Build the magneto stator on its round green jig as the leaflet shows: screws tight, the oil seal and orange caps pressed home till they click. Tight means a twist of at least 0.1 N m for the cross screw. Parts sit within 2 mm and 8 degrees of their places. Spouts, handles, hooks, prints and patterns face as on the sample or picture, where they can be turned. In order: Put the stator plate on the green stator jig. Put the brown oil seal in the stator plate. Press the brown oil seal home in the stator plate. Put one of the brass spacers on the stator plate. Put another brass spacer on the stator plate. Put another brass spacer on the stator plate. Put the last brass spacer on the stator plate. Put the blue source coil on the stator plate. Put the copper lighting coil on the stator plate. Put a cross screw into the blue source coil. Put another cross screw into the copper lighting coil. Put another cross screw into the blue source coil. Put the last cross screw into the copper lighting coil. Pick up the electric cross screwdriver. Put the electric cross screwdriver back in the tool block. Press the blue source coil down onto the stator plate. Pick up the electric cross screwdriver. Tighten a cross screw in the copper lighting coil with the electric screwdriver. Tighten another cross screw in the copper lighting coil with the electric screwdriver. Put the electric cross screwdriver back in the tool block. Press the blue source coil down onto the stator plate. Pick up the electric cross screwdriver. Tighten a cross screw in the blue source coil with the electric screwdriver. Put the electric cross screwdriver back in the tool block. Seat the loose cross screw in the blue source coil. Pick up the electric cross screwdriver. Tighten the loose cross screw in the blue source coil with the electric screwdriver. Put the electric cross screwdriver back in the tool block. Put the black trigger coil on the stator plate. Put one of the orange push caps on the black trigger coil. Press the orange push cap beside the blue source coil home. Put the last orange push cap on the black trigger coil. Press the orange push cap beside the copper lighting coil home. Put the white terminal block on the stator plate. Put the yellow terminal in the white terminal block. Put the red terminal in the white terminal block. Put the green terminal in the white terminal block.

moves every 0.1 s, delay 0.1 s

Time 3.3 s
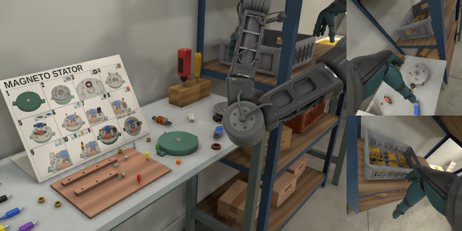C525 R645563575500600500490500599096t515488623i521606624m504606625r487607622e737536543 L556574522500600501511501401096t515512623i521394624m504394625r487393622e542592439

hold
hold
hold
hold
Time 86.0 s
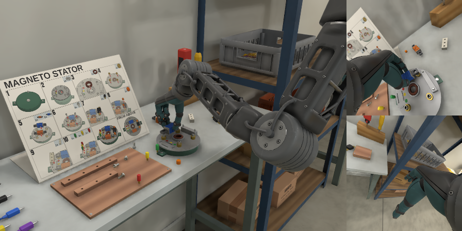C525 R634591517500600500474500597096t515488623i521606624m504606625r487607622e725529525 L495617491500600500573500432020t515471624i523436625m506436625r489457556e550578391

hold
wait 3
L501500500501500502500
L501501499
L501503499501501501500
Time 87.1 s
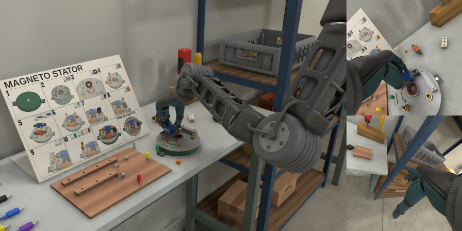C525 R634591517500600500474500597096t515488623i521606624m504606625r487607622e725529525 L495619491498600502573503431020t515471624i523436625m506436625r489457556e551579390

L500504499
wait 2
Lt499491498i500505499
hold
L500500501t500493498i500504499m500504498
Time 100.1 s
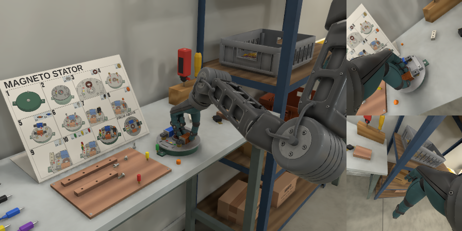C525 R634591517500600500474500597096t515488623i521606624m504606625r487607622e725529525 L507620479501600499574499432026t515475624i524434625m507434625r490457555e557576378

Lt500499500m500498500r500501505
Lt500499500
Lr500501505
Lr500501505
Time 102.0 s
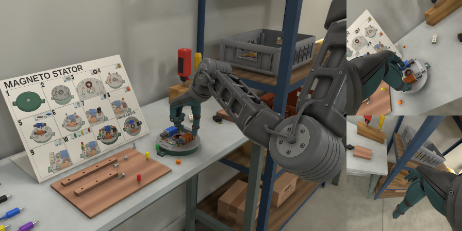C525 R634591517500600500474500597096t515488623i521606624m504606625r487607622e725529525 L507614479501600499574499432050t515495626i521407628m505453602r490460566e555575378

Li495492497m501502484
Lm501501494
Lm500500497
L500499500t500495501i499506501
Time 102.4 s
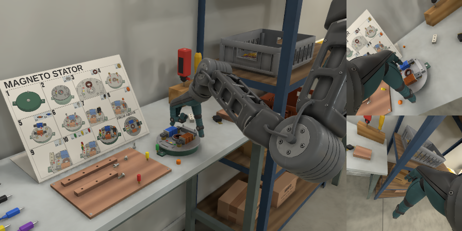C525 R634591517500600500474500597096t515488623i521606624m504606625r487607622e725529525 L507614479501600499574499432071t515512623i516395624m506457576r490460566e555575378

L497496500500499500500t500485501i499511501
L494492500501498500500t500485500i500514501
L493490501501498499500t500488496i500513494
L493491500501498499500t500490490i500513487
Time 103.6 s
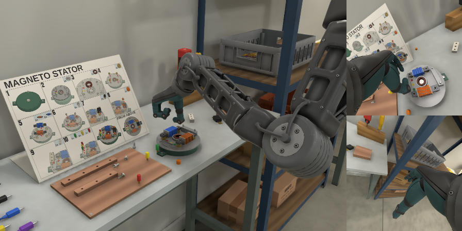C525 R634591517500600500474500597096t515488623i521606624m504606625r487607622e725529525 L492609480504600508584501446010t517471606i518435608m506457574r490460566e553577383

L481501501503493499500t500501499i501507498m500500499r500500499
L480501500503493499500t500501500i500501500m500499500r500500501
L480501500503493499500t501497498i501506498m500499499r500500499
L481502500504493498500t501488495i502510495m500500497r500500497
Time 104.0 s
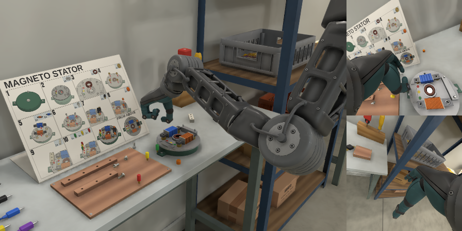C525 R634591517500600500474500597096t515488623i521606624m504606625r487607622e725529525 L483609480505599514590501455007t517470606i518439607m506457574r490460566e552578387

L481503500504493498500t500499501i500498501m500500501r499500500e495500507
L481504500503494499500r500500501
L482506500503494499500r500500502
L485509500502495499500
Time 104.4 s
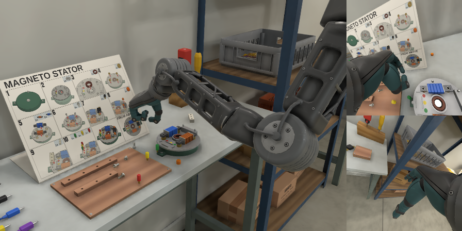C525 R634591517500600500474500597096t515488623i521606624m504606625r487607622e725529525 L475610480506598520593501464004t518467606i518439608m506457574r490460565e550578391

L487511500502495499500t500501500
L487511500502495500500
L489512500502496500500
L492513500502497500500
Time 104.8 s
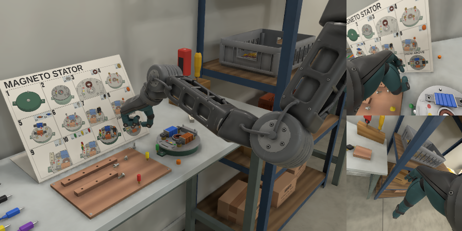C525 R634591517500600500474500597096t515488623i521606624m504606625r487607622e725529525 L469615480506597523596501471006t518468606i518437608m506456575r490460566e550579394

L494514500501498499500
L496514500
L497513500501499500500
L497513500
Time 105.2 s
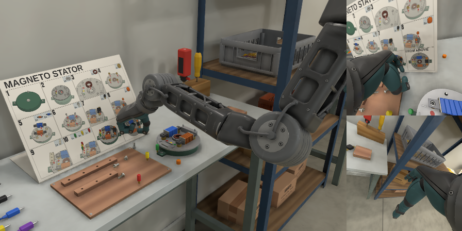C525 R634591517500600500474500597096t515488623i521606624m504606625r487607622e725529525 L467621481507597525596500474007t518469606i518437608m506456575r490460566e550580396

L498512500500499500500
L499510501
L500510501
L500510500
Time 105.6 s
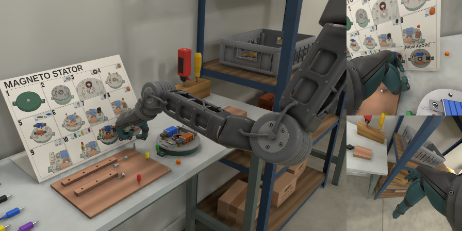C525 R634591517500600500474500597096t515488623i521606624m504606625r487607622e725529525 L466626481506596526597500475007t518469606i518437608m506456575r490460566e551581397

L500506499
hold
hold
hold
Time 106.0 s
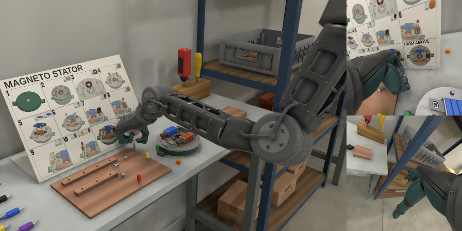C525 R634591517500600500474500597096t515488623i521606624m504606625r487607622e725529525 L466628481506596525597500475007t518469606i518437608m506456575r490460566e551581397

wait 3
L500504501
L501508501
L501509501
L500507501
hold
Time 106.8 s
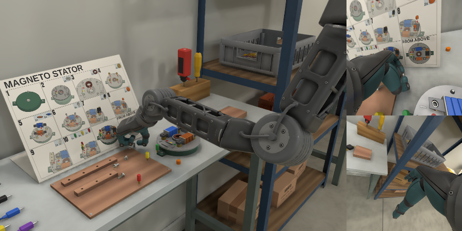C525 R634591517500600500474500597096t515488623i521606624m504606625r487607622e725529525 L466631481506597525597500475007t518469606i518437608m506456575r490460566e552581398

L500501500
hold
hold
Lt500495500i500505500
hold
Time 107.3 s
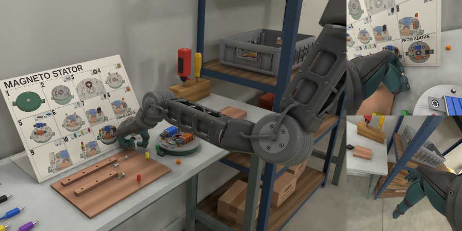C525 R634591517500600500474500597096t515488623i521606624m504606625r487607622e725529525 L466631481506597525597500475005t518468606i518438608m506457575r490460566e552581398

Li500505500
Li501506500
Lt500499500i501506500
Lt500499500i501506499
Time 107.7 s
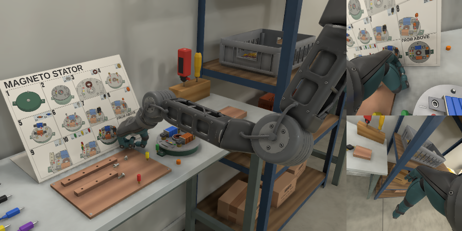C525 R634591517500600500474500597096t515488623i521606624m504606625r487607622e725529525 L466631481506597525597500475000t518463606i519445609m506457574r490460566e552581398

Lt500501499i500502498m500500499
Lm500500498r500500498
Lt500498499i500502499m500500497
Lr500500497
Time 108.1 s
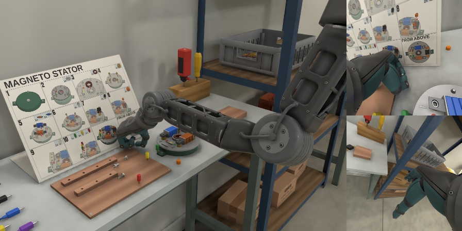C525 R634591517500600500474500597096t515488623i521606624m504606625r487607622e725529525 L466631481506597525597500475000t517464606i519447607m506456573r490460564e552581398

Lm500500498
hold
hold
L499492496
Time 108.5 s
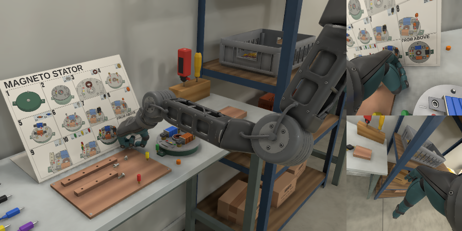C525 R634591517500600500474500597096t515488623i521606624m504606625r487607622e725529525 L466631481506597525597500475000t517464606i519447608m506456571r490460563e552581398

L497486490
L494489478
L492497470
L494504474
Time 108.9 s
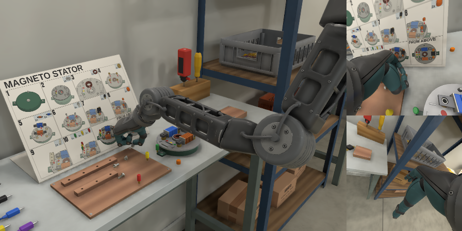C525 R634591517500600500474500597096t515488623i521606624m504606625r487607622e725529525 L464627473506597525597500475000t517464606i519447608m506456571r490460563e552580392

L496507485
L498506494
hold
hold
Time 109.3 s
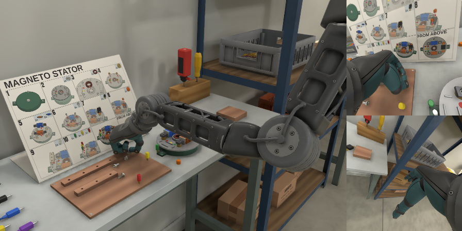C525 R634591517500600500474500597096t515488623i521606624m504606625r487607622e725529525 L463629469506596526597500475000t517464606i519447608m506456571r490460563e552579390

hold
L501500502496500501500
L501499503491500503500
L501499505489500503500
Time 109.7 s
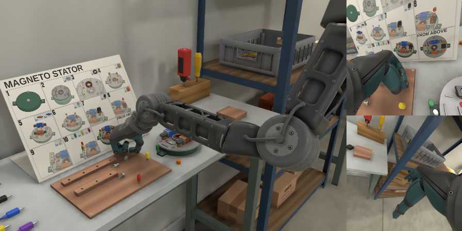C525 R634591517500600500474500597096t515488623i521606624m504606625r487607622e725529525 L463629469504598519597501475000t517464606i519447608m506456571r490460563e552579391

L500499505488500503500
L500499504488500503500
L501499503489500503500
L501500504489500503500
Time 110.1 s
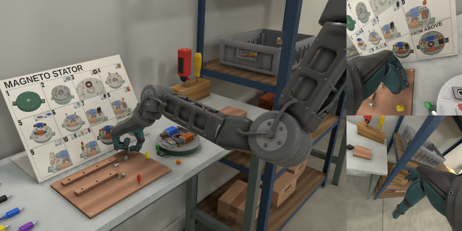C525 R634591517500600500474500597096t515488623i521606624m504606625r487607622e725529525 L463629470500600503597501475000t517463606i519447608m506456571r490460563e549579395

L501501504488500503500e490497508
L500500504488500503500
L501501503489500503500
L501502503489500503500
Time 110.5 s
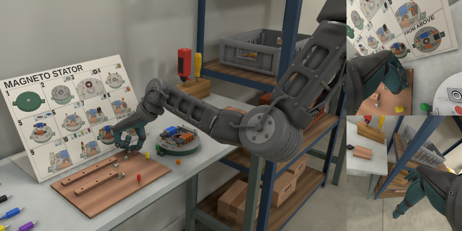C525 R633591517500600500474500597096t515488623i521606624m504606625r487607622e725529525 L463629471496599486597501475000t517463606i519447608m506456571r490460563e545578399

L501502503489500503500
L500502503489500503500
L501502502489500503500
L501502502490500503500
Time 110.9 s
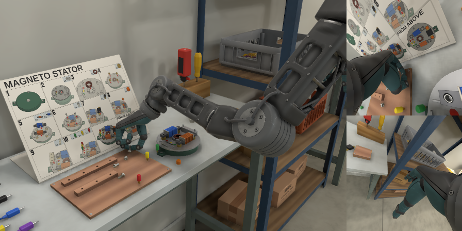C525 R634591517500600500474500597096t515488623i521606624m504606625r487607622e725529525 L463630472491595470597501475000t517463606i519448608m506456571r490460563e543577404

L500502502491500502500
L500501501494500501500
hold
hold
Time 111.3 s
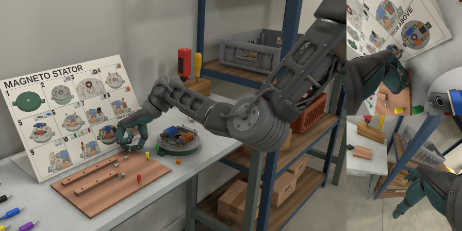C525 R634591517500600500474500597096t515488623i521606624m504606625r487607622e725529525 L464631472490592461597500475000t517463606i519448608m506456571r490460563e542577407

hold
hold
hold
Lt501500500i500501500
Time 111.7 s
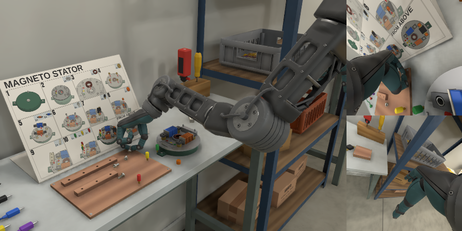C525 R634591517500600500474500597096t515488623i521606624m504606625r487607622e725529525 L464631472490592461597500475000t517463606i519448608m506456571r490460563e542577407

Lt500502500i500498500
Lt500505501i500495500
Lt499510501i498487499m500500501r500500501
Lt500507501i499490500m500500502r500500502
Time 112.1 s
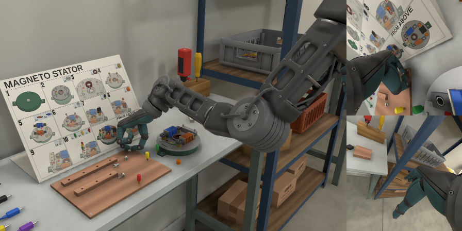C525 R634591517500600500474500597096t515488623i521606624m504606625r487607622e725529525 L464631472490592462597500475004t517468607i519442608m506456571r490460563e542577407

Lt500502500i499494500r500500503
Lm500500502
Lm500500502
hold
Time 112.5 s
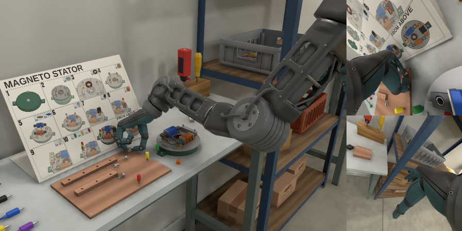C525 R634591517500600500474500597096t515488623i521606624m504606625r487607622e725529525 L464631472490592462597500475009t517471607i518436608m506457573r490460566e542577407

L500494499500501500500
L500483497501502500500
L498478490502506498500
L497482481505511496500
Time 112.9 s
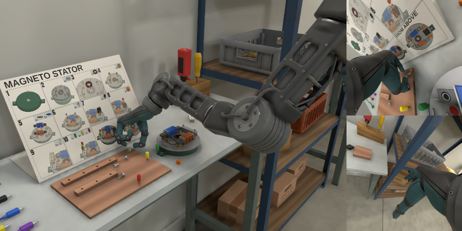C525 R634591517500600500474500597096t515488623i521606624m504606625r487607622e725529525 L463625470489592463596500471009t517470607i518436608m506457574r490460566e541576403

L497489475506514495500
L498496473507515494500
L497499475507516494500
L496499475507516494500
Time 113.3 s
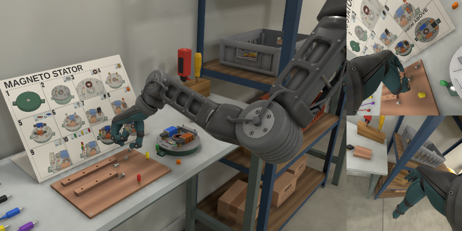C525 R634591517500600500474500597096t515488623i521606624m504606625r487607622e725529525 L462622461489596474588497453009t517470607i518436608m506457574r490460566e542573390

L496499474507516495500
L496500473508516495500
L497501473507515494500
L497500474507515494500
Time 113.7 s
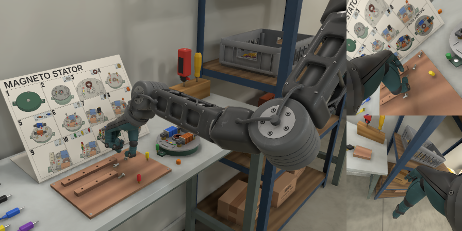C525 R634591517500600500474500597096t515488623i521606624m504606625r487607622e725529525 L461622449492599487572497431009t517470607i518436608m506457574r490460566e544565374

L496500475507516494500
L496502474507516494500
L497507478507513496500
L498514486505509497500
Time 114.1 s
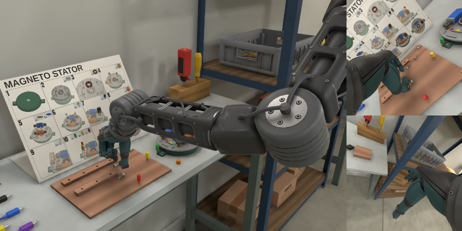C525 R633591517500600500474500597096t515488623i521606624m504606625r487607622e725529525 L459622440497600499555500417009t517470607i518436608m506457574r490460566e544559368

L500515493503505498500e499501502
L500508498
hold
hold
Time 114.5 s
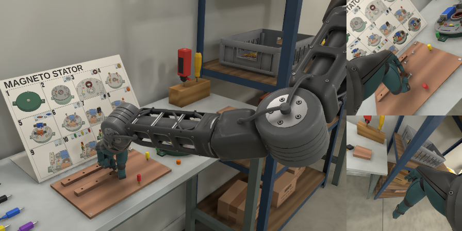C525 R634591517500600500474500597096t515488623i521606624m504606625r487607622e725529525 L459627438499600501551502414009t517470607i518436608m506457574r490460566e543560368

hold
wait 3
L506504504
L511507507500499500500
L510510505
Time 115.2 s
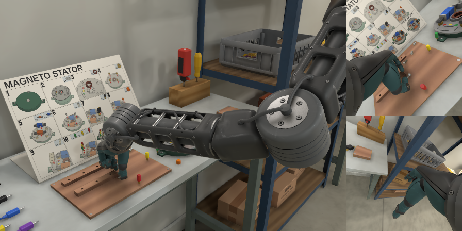C525 R634591517500600500474500597096t515488623i521606624m504606625r487607622e725529525 L461628439499600501552502415009t517470607i518436608m506457574r490460566e545560368

L504511502
L500507500
L500503500
hold
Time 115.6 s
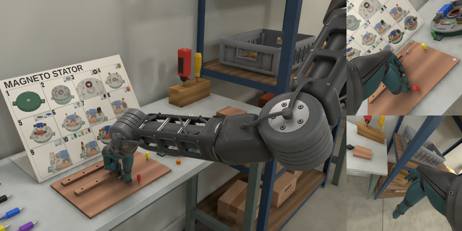C525 R633591517500600500474500597096t515488623i521606624m504606625r487607622e725529525 L462631440499600501552502415009t517470607i518436608m506457574r490460566e545561369

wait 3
L501501499
Lt500500499
hold
hold
Lt500496500i500505500
hold
hold
Lt500498500i500504500
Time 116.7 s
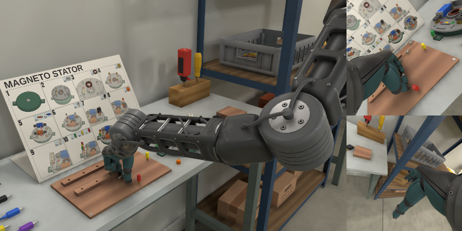C525 R634591517500600500474500597096t515488623i521606624m504606625r487607622e725529525 L462631440499600501552502415005t517468606i518439607m506457574r490460566e545561368

Lt500498500i500504500
Lt500502500i500504500
Lt500501500i500501500
Lm500500499r500500499
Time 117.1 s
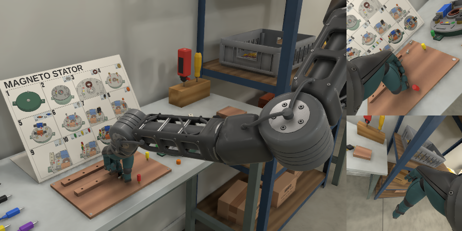C525 R633591517500600500474500597096t515488623i521606624m504606625r487607622e725529525 L462631440499600501552502415002t517467606i518443608m506457574r490460566e545561368

Lt500499500m500500498
Li500501500r500500498
Lm500500498
hold
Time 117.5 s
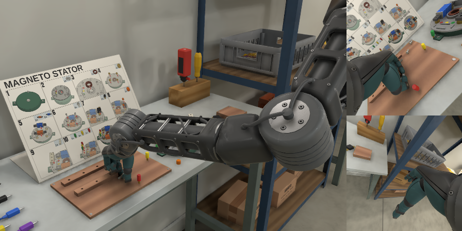C525 R633591517500600500474500597096t515488623i521606624m504606625r487607622e725529525 L462631440499600501552502415002t517467606i518443607m506457572r490460564e545561368

Lt500499500
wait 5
L504501505
L508501511
L510501515
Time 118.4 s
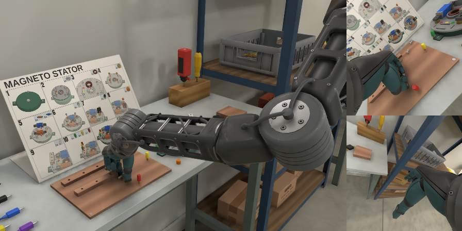C525 R633591517500600500474500597096t515488623i521606624m504606625r487607622e725529525 L463631441499600501552502415001t517466606i519443607m506457571r490460564e546562368

L510501515
L509501514500501500500
L509501513
L506500509
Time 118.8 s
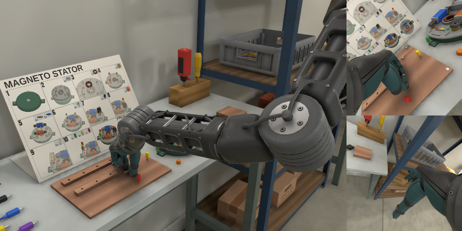C525 R633591517500600500474500597096t515488623i521606624m504606625r487607622e725529525 L467631446499600501552502414001t517466606i519443607m506457571r490460564e546563369

hold
hold
hold
hold
